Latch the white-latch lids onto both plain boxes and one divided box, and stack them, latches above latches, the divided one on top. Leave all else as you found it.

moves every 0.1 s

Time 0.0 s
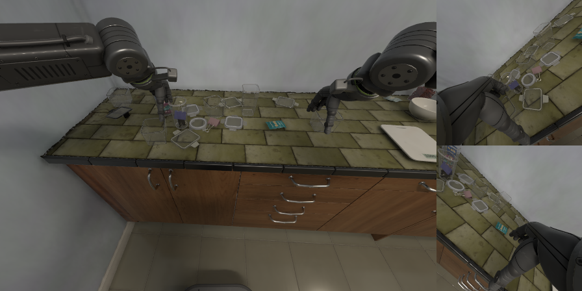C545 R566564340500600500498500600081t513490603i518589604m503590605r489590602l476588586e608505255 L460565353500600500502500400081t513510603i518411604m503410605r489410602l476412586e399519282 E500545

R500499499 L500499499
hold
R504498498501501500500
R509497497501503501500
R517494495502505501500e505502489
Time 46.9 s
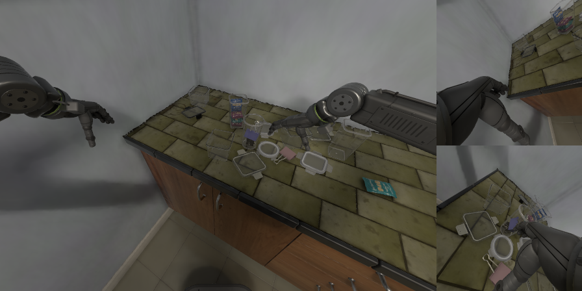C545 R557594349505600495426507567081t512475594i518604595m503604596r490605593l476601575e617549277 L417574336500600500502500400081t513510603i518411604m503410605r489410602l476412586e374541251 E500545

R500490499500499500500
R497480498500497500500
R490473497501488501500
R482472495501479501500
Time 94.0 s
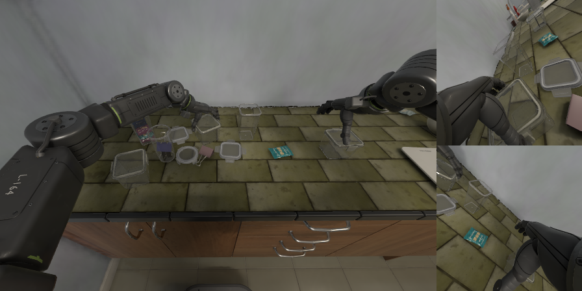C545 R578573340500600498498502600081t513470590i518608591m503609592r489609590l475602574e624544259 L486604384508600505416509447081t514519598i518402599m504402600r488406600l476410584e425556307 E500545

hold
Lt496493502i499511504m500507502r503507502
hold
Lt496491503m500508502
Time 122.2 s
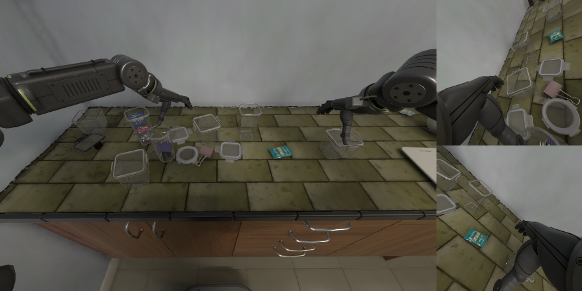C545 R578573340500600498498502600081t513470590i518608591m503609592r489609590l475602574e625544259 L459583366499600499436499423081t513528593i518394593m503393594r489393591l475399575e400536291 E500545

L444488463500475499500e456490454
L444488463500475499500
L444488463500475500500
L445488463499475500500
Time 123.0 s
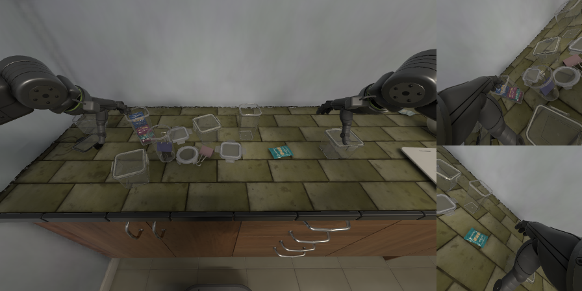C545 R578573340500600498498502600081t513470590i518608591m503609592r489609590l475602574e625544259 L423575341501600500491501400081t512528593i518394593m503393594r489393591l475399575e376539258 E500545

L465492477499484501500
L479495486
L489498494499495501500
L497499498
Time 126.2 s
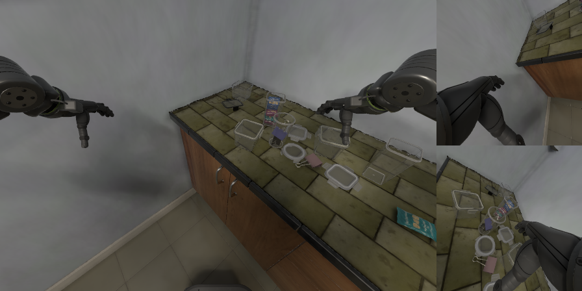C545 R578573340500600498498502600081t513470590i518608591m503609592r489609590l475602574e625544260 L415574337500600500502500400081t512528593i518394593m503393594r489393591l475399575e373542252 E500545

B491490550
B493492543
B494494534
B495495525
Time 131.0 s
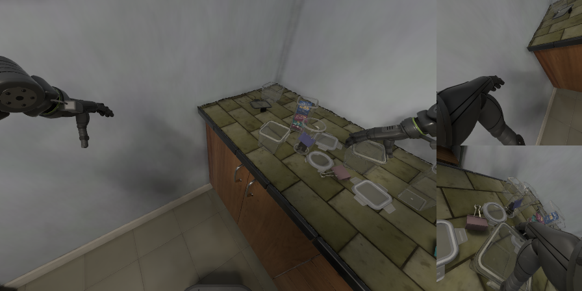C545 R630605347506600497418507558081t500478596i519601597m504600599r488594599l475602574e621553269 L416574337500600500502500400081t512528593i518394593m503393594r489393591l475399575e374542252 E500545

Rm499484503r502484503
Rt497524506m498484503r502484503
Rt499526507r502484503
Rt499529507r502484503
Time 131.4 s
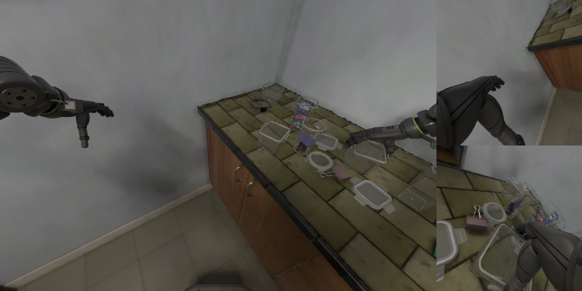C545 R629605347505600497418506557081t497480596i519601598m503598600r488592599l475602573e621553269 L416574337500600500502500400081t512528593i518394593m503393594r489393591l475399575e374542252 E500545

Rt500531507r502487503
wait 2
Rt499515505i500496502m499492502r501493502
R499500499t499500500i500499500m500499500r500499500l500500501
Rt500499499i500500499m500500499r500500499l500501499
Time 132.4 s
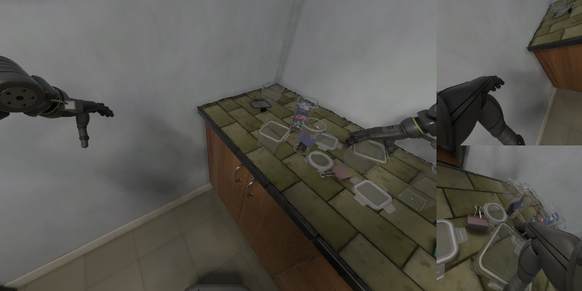C545 R630605347505600497417506556081t498478594i519604596m503602598r488596597l474604571e620553271 L415574337500600500502500400081t512528593i518394593m503393594r489393591l475399575e373542252 E500545

R502499501502493502500t512493497i499502497r501509495l500501499
R501499501501495501500t513495498i499499499r501507496l500500501
Rt509499501l501498502
Rt504503502i500498501l501497503
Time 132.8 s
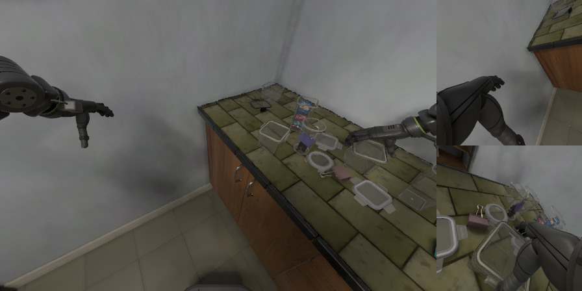C545 R630605348503600499413503550081t510471592i518606594m503605595r489605592l475603572e619554273 L415574337500600500502500400081t512528593i518394593m503393594r489393591l475399575e373542252 E500545

Rt502503502m500499501l501498503
hold
hold
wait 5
R500490498t500498499i500502499m500503498r500503498l499502498e498492502 Le500500501
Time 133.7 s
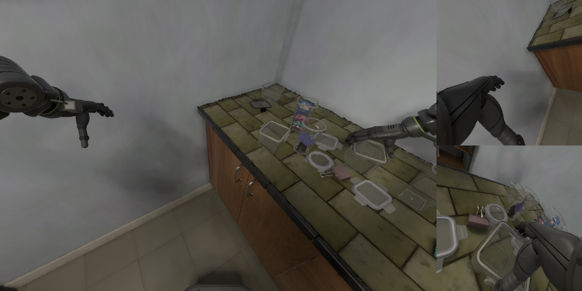C545 R630605348503600498413503550081t512474594i518605594m503604596r489605592l476601575e619554274 L415574337500600500502500400081t512528593i518394593m503393594r489393591l475399575e373542252 E500545

R499480499500499500500e497483503
R499472499e496475504
R499471498t500499499m500501499e495471505
R500478498i500500499e495478504
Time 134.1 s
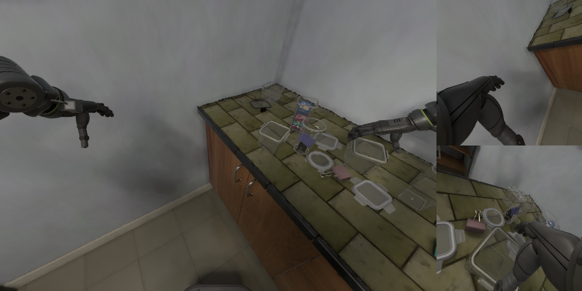C545 R630597348503600499413503549081t512472593i518607593m503607594r489607590l475603573e618547274 L415574337500600500502500400081t512528593i518394593m503393594r489393591l475399575e373542252 E500545

hold
hold
hold
hold
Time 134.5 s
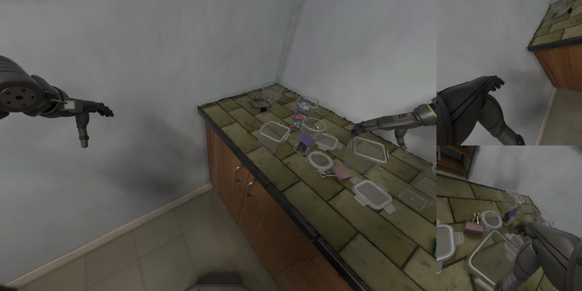C545 R630594348503600499413503549081t512472592i518606592m503607594r489608590l475603573e617544275 L415573337500600500502500400081t512528593i518394593m503393594r489393591l475399575e373542252 E500545

hold
R500502498501500503500
R500506498503501506500
R501514498505502508500
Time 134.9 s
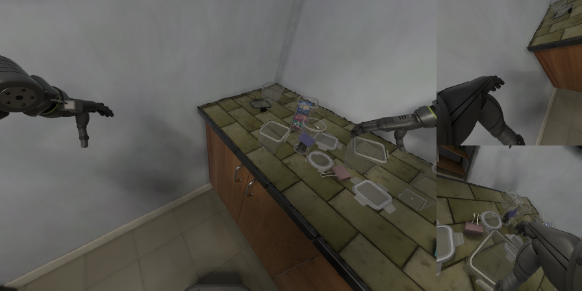C545 R630595348500600499413500549081t512472592i518607592m503607594r489608590l475603573e618545275 L416573337500600500502500400081t512528593i518394593m503393594r489393591l475399575e374542252 E500545

R502520498506502509500
R501521497
R500519497
R499512498
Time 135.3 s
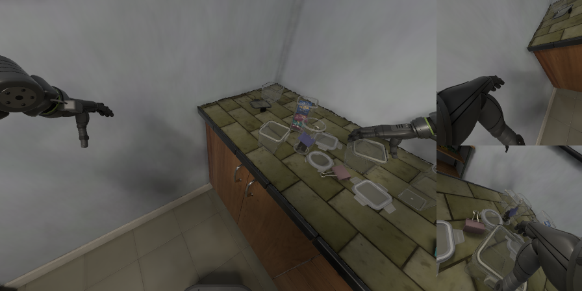C545 R630603348492600505414491550081t512472592i518607592m503607594r489608590l475603573e618550274 L415573337500600500502500400081t512528593i518394593m503393594r489393591l475399575e373542252 E500545

hold
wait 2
Rt500503502i500498502m500497502r500498502l501497503
Rt500507506i500493506m500491507r500492506l502493507e500504502
Rt500512508i500489508m500488508r500488508l502490509
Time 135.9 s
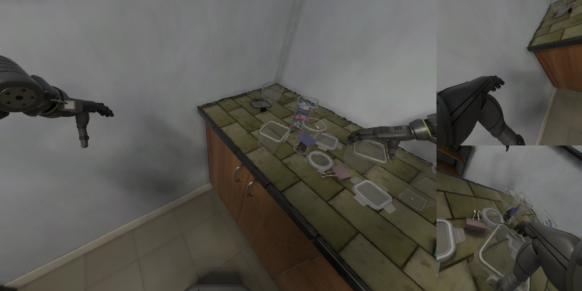C545 R630604348492600505414491550081t512474594i518605594m503604596r489605592l476600576e618550274 L415573337500600500502500400081t512528593i518394593m503393594r489393591l475399575e373542252 E500545

Rt500506505i500487508m500488508r500488508l501490509
Rt500497497i500493505m500499500r500494504l500495504
Rt500502500i499497501m500499499r501500500l500499501
R501501499500500500500t500505502r501499500
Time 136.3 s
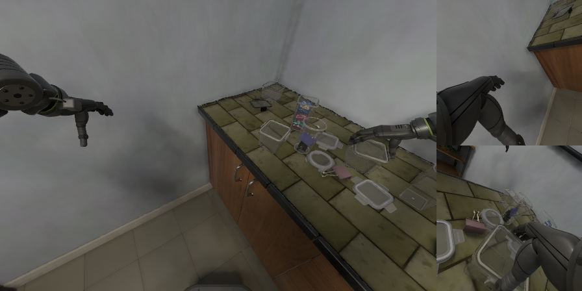C545 R630602348492600505414491550081t512475595i518599600m503599600r489597599l476592583e619550274 L416573337500600500502500400081t512528593i518394593m503393594r489393591l475399575e374542252 E500545

R501501499t500512506i499495502m500495502r501500500l500498502
Rt500510504i500494502
Rt500509503i500492503m500493503l500497502
Rt500510504i500490504m500492503r500498501l500497502
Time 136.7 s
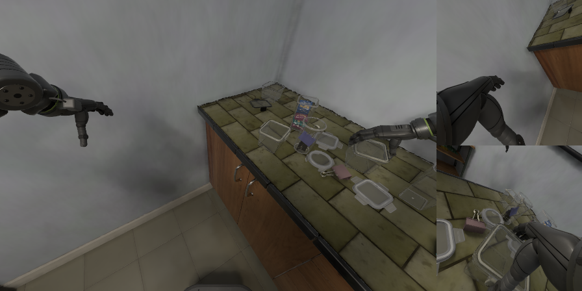C545 R630603348492600505414490550081t513482599i518598599m503598601r489597599l476589585e618550274 L416573337500600500502500400081t512528593i518394593m503393594r489393591l475399575e374542252 E500545

Rt500510504r500497501
Rt499511504i499489504m500491502
Rt500513504i499489504m500492502
Rt499514504m500491502
Rt499515505i499488505
Rt499516505m500490503
R499501499t499517505i500486505
Rt499519505
hold
Rt500521505i499485505m500489502r501498501
Rt500522505i499484505m500488502
Rt500523505i499483505
Rt500524506m500487503r501497501
Rt499525506i499482506
Rt499526506i499481506m500486503
Rt499528506
Rt500530506i499480506
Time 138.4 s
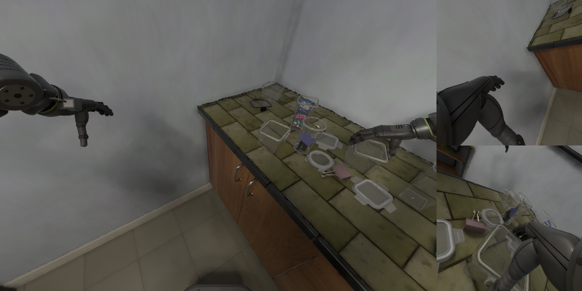C545 R630602348491600505414490551081t512483600i518597600m503597602r489595599l477587586e618550274 L416573337500600500502500400081t512528593i518394593m503393594r489393591l475399575e374542252 E500545

hold
Rt500532506i500479506m500485503r502497501
Rt500533506i500478506
Rt500534506
Rt500536506i499477506m500484503r501496501
hold
Rt500538505i499475506m500483503
hold
Rt499522505i499487504m500491502r501498501
Rt500501501i500499501m500499501r500499500
R499501499t500498499i500501499m500501499r500501499l500501500
R499500499t498498499m500501499r500501499l500502499
R499500499499500499500t499498498i500501499m500501498r500502499l500503498
R499500499498500497500t500498498i500502498m500502498r500503498
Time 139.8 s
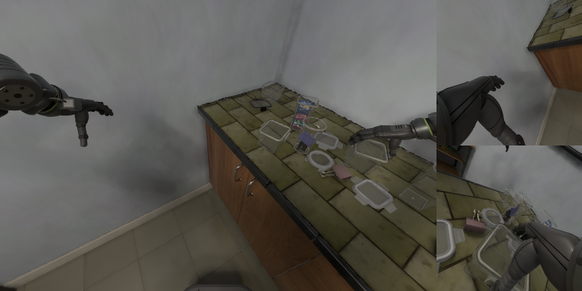C545 R630603348492600504414491550081t512480599i518600598m503600600r488597598l477588585e618550274 L415573337500600500502500400081t512528593i518394593m503393594r489393591l475399575e374542252 E500545

R499501499497500495500t504493495i500506495m500506495r501508495l500508494
R499502499496500492500t499493495m500505496l499511491
R498503500495500491500t499495496i500503498
R498503499495500492500t498499499m500500499
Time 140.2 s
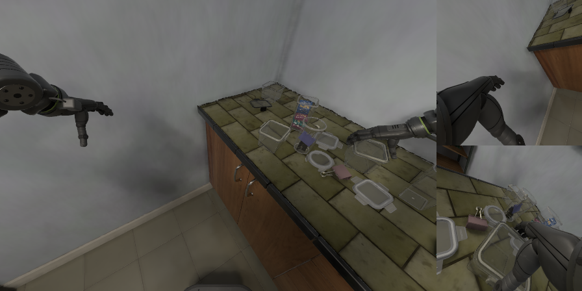C545 R630604348498600501414498551081t513473594i518605594m503605596r489604594l476597579e618549274 L415573337500600500502500400081t512528593i518394593m503393594r489393591l475399575e373542252 E500545

R498502499497500494500t500501501l500503497
R499501499498500496500
Rl500501499
R500499499
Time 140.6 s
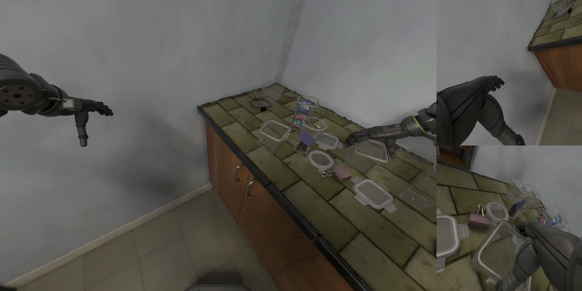C545 R630604348505600497414506551081t512474594i518605594m503604595r489605593l476601575e618548274 L415573337500600500502500400081t512528593i518394593m503393594r489393591l475399575e373542252 E500545

hold
Ri499499500
Rt495501500i501494504m500494506r499495505
Rt484509503i500494505m500491506r500488506
Rt486516507i501491506m500487505r500484506
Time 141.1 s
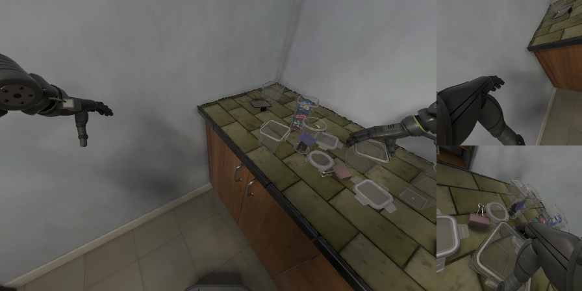C545 R630604348506600497414506551081t504476595i519602597m503601600r489597598l476601575e618548275 L416573337500600500502500400081t512528593i518394593m503393594r489393591l475399575e374542252 E500545

Rt491521508i500494505m500483504r500483505
Rt493525506i499484506m499483503r500483504
Rt490529505i500484506m499483503r500483503
Rt492531505i500484506m499483503r500483503
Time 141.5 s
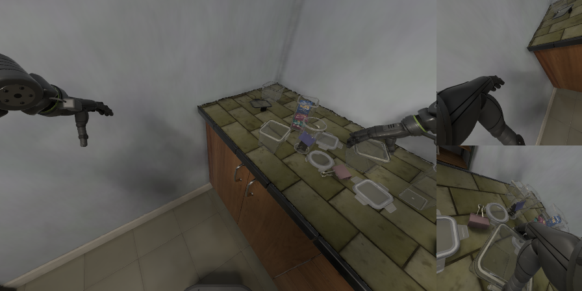C545 R631604348506600497414506551081t498479596i518598599m503598600r489591599l476601575e618548275 L416573337500600500502500400081t512528593i518394593m503393594r489393591l475399575e374542252 E500545

Rt496533506
Rt497535506
Rr500482503
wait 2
Rt498519505i500493503m500491502r500491502
R500500499t500502500i500499500m500499500r500499500
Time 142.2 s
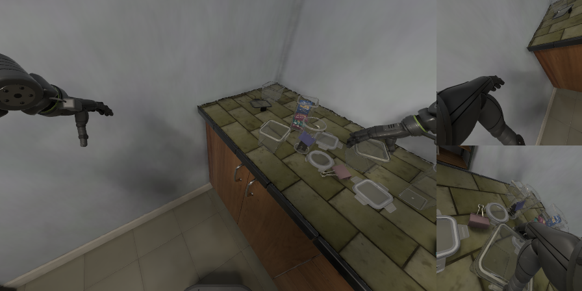C545 R631604348505600497414506551081t497481596i519599599m503599600r489593599l476601575e618548275 L416573337500600500502500400081t512528593i518394593m503393594r489393591l475399575e374542252 E500545

Rt500499499i500501499m500501499r500501500l500501499
R499499499500499500500t499498498m500500499r500501500l499502498
R500499500501497501500t499497498i500501499m500500499r500500499l499502497
R499500500501494502500t499497498i500501499m500501499r500501499l499503497
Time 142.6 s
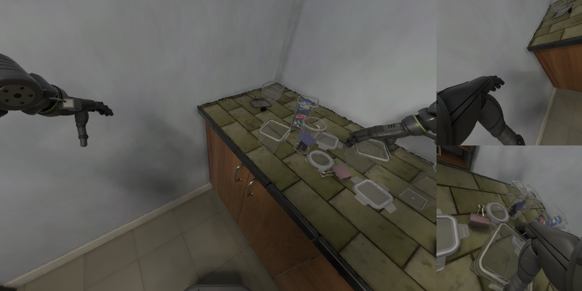C545 R631604348505600497413506550081t498478594i519601597m503602598r489596598l475602573e618548275 L415573337500600500502500400081t512528593i518394593m503393594r489393591l475399575e374542252 E500545

R498502500501492503500t499496497i500504498m500503498r500503497e489500519
R499500500501493502500t499496497i500503498m500503498l500501498e486492520
R501498501m500502499l500500501
R502497500501498500500l501498502
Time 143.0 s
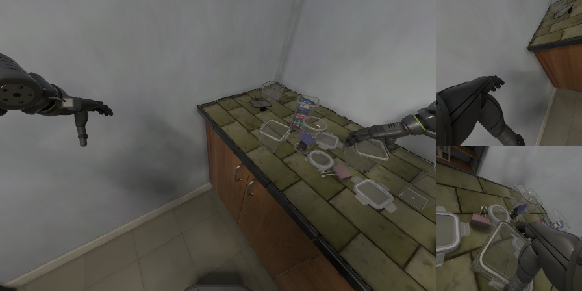C545 R630604349503600498410504543081t497474591i519605595m503605596r489599595l475603573e614546280 L415572337500600500502500400081t512528593i518394593m503393594r489393591l475399575e374542252 E500545

Rt502500500m500500499r500502500
Rt508501503r500504499
R500499498t511501503i499500500r501504499
Rt511501503r501504498
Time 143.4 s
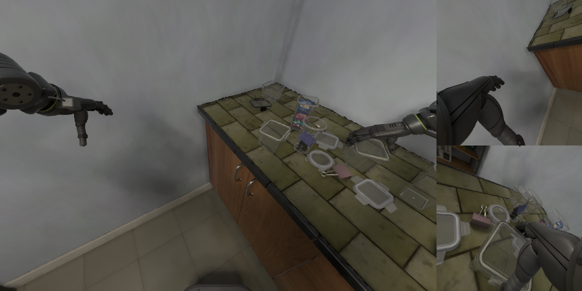C545 R631603349503600499409503542081t505474594i518605595m503605595r489603594l475601574e613546281 L415572337500600500502500400081t512528593i518394593m503393594r489393591l475399575e373542252 E500545

R499494499t508498499i499502498m500502498r501505497l499502498
R499490498t505497498e499492499
R499490498r500503498e499492499
Rt502499499e499495500
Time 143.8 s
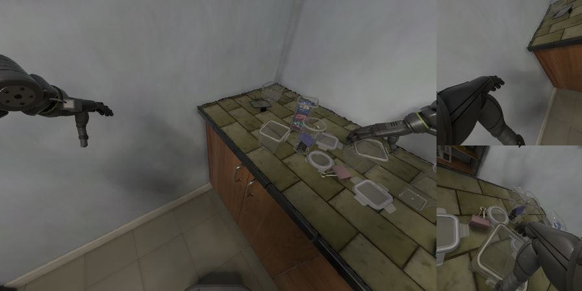C545 R631602348503600499409503542081t512472592i518607593m503607594r490607591l475603572e614545280 L415573337500600500502500400081t512528593i518394593m503393594r489393591l475399575e373542252 E500545

hold
hold
hold
R498502498501501498500
R497504498502502496500
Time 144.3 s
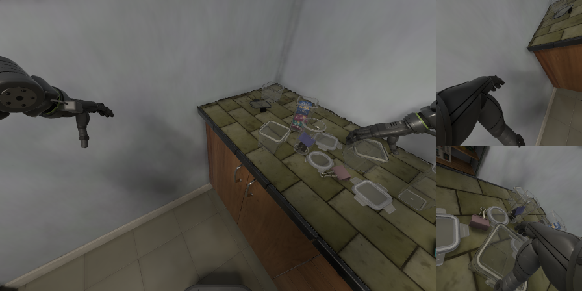C545 R631603348504600499410504542081t513472592i518607593m503607594r490607591l475603572e614545280 L415574337500600500502500400081t512528593i518394593m503393594r489393591l475399575e373542251 E500545

R496506497503502495500
R496506497503502495500
Re505500489
hold
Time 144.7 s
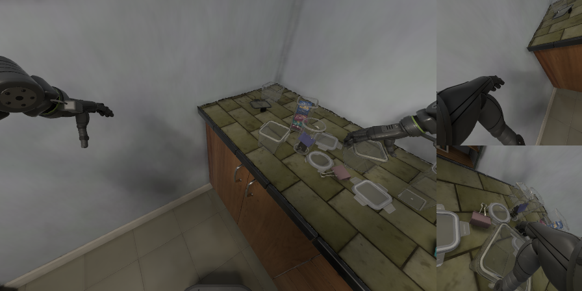C545 R630605348509600502411507545081t513472592i518607593m503607594r490607591l475603572e617542275 L415573337500600500502500400081t512528593i518394593m503393594r489393591l475399575e373542252 E500545

R498500499
hold
hold
hold
Rt488506504m500495506
